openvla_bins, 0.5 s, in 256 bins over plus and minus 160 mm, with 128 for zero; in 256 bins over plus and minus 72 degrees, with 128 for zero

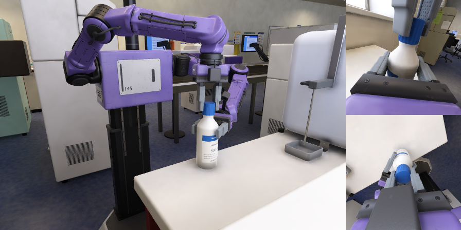R 107 -27 653, -1 97 25, -99 3 -17, 37. L 103 49 664, -51 27 -82, -86 -13 49, 68. Camera 367, -1 -95 -30

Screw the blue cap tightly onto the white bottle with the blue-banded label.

128 133 129 133 140 129 83 128 128 128 128 128 128 170
